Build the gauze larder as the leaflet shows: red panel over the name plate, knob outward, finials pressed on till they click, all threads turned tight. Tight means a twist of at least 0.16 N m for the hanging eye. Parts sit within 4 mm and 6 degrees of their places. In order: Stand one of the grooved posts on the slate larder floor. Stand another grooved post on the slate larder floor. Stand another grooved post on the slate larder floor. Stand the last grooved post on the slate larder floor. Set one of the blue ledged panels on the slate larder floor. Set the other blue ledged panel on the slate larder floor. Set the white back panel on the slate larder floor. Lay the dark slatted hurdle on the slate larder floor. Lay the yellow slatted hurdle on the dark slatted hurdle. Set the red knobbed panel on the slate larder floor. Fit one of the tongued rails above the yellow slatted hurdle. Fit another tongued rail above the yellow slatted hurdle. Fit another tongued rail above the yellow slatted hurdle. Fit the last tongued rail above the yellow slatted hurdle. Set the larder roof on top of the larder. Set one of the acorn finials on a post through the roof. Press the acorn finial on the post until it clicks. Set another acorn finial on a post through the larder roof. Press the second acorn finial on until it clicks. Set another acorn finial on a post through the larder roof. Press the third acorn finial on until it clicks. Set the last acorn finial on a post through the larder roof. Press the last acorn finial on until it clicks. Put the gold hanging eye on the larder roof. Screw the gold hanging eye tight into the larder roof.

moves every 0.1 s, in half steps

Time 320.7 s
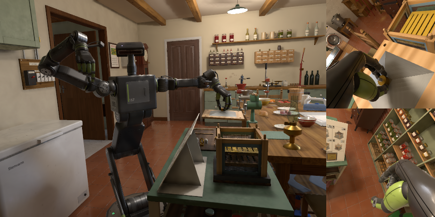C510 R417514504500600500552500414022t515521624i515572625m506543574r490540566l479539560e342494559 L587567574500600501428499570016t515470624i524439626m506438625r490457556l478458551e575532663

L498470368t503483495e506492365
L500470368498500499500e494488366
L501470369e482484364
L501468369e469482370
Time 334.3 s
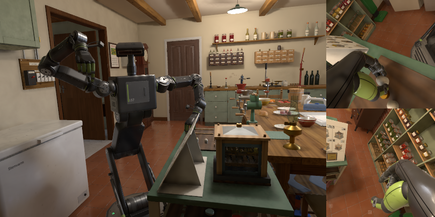C510 R416514504500600500552500414022t515521624i515572625m506543574r490540566l479539560e342494559 L542614614500600499571500571016t515469624i524439625m507438626r490459557l478459552e563529693

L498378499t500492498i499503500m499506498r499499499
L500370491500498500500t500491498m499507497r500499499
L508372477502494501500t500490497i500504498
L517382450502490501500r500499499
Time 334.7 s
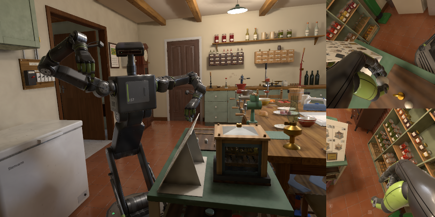C510 R416514504500600500552500414022t515521624i515572625m506543574r490540566l479539560e342494559 L543587610501600499568500573015t515469624i524440625m506439625r490458557l478458551e558525700

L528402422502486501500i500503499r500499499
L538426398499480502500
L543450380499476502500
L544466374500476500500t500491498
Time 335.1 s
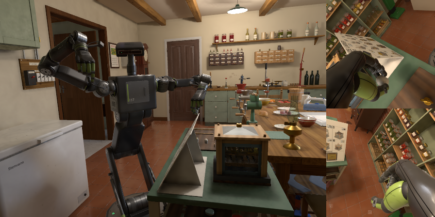C510 R416514504500600500552500414022t515521624i515572625m506543574r490540566l479539560e342494559 L549573592500600499559501581015t515469624i524440625m506439625r490457556l478458551e568532684

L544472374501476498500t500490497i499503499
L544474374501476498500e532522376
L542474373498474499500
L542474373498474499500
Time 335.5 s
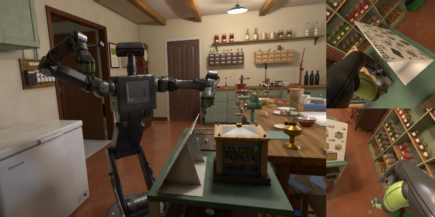C510 R417514504500600500552500414022t515521624i515572625m506543574r490540566l479539560e342494559 L560567561499600500541500591014t515469624i524440625m506439625r490457556l478458551e575538658

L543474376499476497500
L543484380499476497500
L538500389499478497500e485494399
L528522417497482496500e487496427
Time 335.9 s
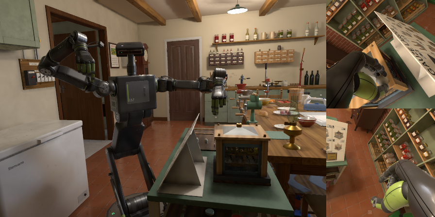C510 R417514504500600500552500414022t515521624i515572625m506543574r490540566l479539560e342494559 L568565539499600501527499596014t515469624i524440625m506439625r490457556l478458551e574538633

L516540457
L508540489496496498500
L504522502t499492498i499502500
Lt499494499i500501500m500505498
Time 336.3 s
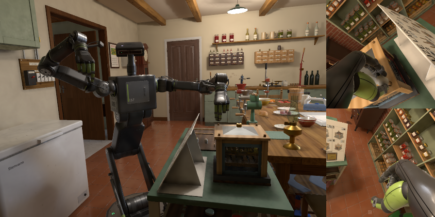C510 R416514504500600500552500414022t515521624i515572625m506543574r490540566l479539560e341494560 L570571533500600500523500597015t515469624i523440625m506439625r490457556l478458551e573539629

hold
hold
L499510502503500504500t499493498
L498518504503500506500
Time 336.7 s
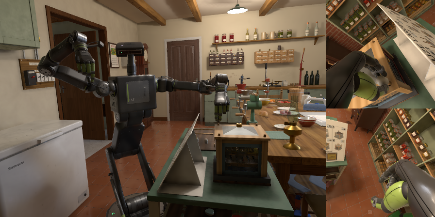C510 R416514504500600500552500414022t515521624i515572625m506543574r490540566l479539560e342494559 L570573533499600501523499597015t515469624i524440625m506439625r490457556l478458551e573540629

L498518504503500506500
L501514503
L501514503
L499514502
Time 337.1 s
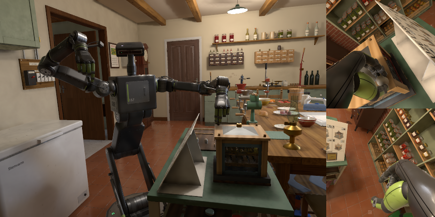C510 R416514504500600500552500414022t515521624i515572625m506543574r490540566l479539560e342494560 L570576533497600502523499597015t515469624i524440625m506438625r490457556l478458551e573542629

hold
hold
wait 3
L500498504
hold
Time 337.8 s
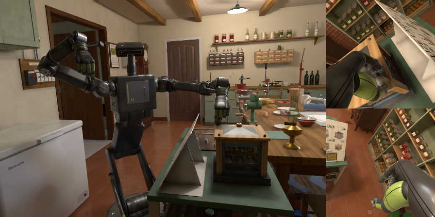C510 R416514504500600500552500414022t515521624i515572625m506543574r490540566l479539560e342494560 L569577533497600502523499597015t515469624i524440625m506438625r490457556l478458551e573542629

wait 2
Lt500497499m500503499
Lt500501500i500501500m500501500
Lt500502500i500498500m500498500
Lt500504500i500495500m500496500
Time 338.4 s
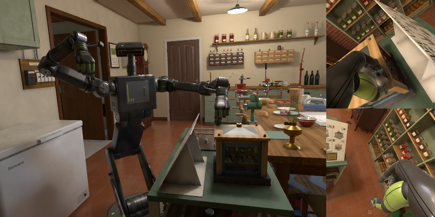C510 R416514504500600500552500414022t515521624i515572625m506543574r490540566l479539560e342494560 L569577533497600502523499597017t515471624i524440625m506438626r490457556l478458551e573542629

Lt500507500i500490500m500492500r500501502l500501501
Lt500504500i500491500r500503503l500500503
Li500495500r500502506l500501504
Lm500499500r500501504
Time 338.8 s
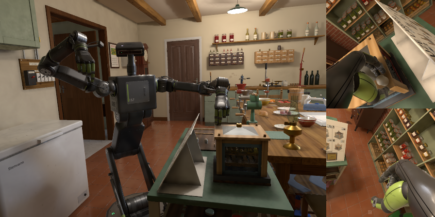C510 R416514504500600500552500414022t515521624i515572625m506543574r490540566l479539560e342494560 L570577533497600502523499597031t515476624i524430625m506430626r490460559l478459554e573542629

Lr500500503l501503504
Lr500500502l501502503
Lr500500502l501501503
Lr500500502
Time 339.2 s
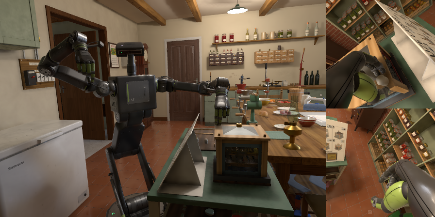C510 R416514504500600500552500414022t515521624i515572625m506543574r490540566l479539560e342494560 L570577533497600502523499597031t515476624i524430625m506430626r490460564l479461558e573542629

L501488503r500500502
L501472503r500500502l500500501
L500460504
L500458504
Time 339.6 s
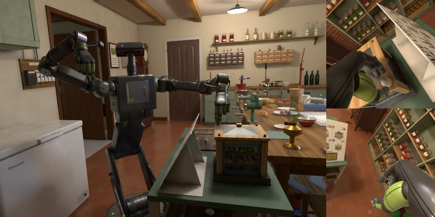C510 R416514504500600500552500414022t515521624i515572625m506543574r490540566l479539560e342494560 L570571534497600502523499597031t515476624i524430625m506430626r490460566l479461559e573540629

L502468505
hold
hold
hold
L499500502t500496500i500504500m500506500
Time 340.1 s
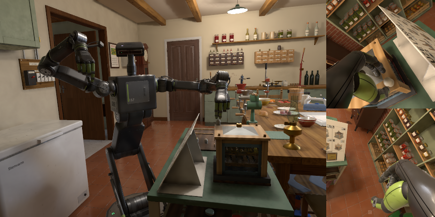C510 R416514504500600500552500414022t515521624i515572625m506543574r490540566l479539560e342494560 L570569534497600502523499597031t515476624i524430625m506430626r490460566l479461559e573539629

L499502502
Lt500496500i500504500m500506499
Lt500496500i500505500m500506499
Lm500505500
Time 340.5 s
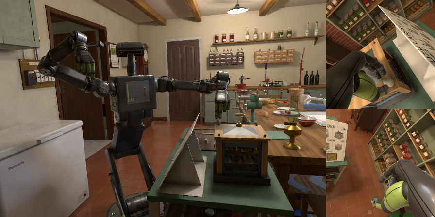C510 R416514504500600500552500414022t515521624i515572625m506543574r490540566l479539560e342494560 L570569534497600502523499597020t515471624i524435625m506437625r490460566l479461559e573539629

Lt500497500i500505500m500504500
Lt500497500i500505500m500504500
Lt500496500i500505500m500505500
Lt500496500i500505500
